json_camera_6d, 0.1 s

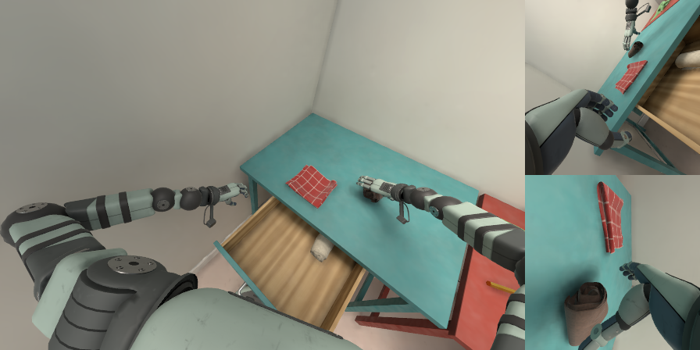R 474 66 742, 33 16 93, -80 -48 36, 81, tips 13 -29 91, 18 108 91, 3 108 93, -11 109 89. L -89 94 682, 28 42 86, -78 63 -5, 40, tips 13 -13 104, 18 -66 105, 3 -66 106, -11 -66 103. Base. Head 18 52. Camera 1496, 0 -61 -79
{"right": {"position": [0.474, 0.066, 0.742], "rotation": [-0.503, 0.864, 0.027, -0.801, -0.477, 0.361], "gripper": 0.081, "thumb": [0.013, -0.029, 0.091], "index": [0.018, 0.108, 0.091], "middle": [0.003, 0.108, 0.093], "ring": [-0.011, 0.109, 0.089]}, "left": {"position": [-0.089, 0.094, 0.682], "rotation": [0.561, 0.656, -0.505, -0.779, 0.625, -0.053], "gripper": 0.040, "thumb": [0.013, -0.013, 0.104], "index": [0.018, -0.066, 0.105], "middle": [0.003, -0.066, 0.106], "ring": [-0.011, -0.066, 0.103]}, "base": [0.000, 0.000, 0.000], "head": [0.314, 0.909]}

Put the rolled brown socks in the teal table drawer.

{"right": {"position": [0.484, 0.069, 0.761], "rotation": [-0.503, 0.864, 0.029, -0.801, -0.478, 0.361], "gripper": 0.081, "thumb": [0.013, -0.029, 0.092], "index": [0.018, 0.107, 0.092], "middle": [0.003, 0.108, 0.093], "ring": [-0.011, 0.109, 0.090]}, "left": {"position": [-0.088, 0.094, 0.683], "rotation": [0.561, 0.656, -0.505, -0.779, 0.625, -0.053], "gripper": 0.040, "thumb": [0.013, -0.013, 0.104], "index": [0.018, -0.065, 0.106], "middle": [0.004, -0.066, 0.105], "ring": [-0.011, -0.066, 0.103]}, "base": [0.000, 0.000, 0.000], "head": [0.314, 0.909]}
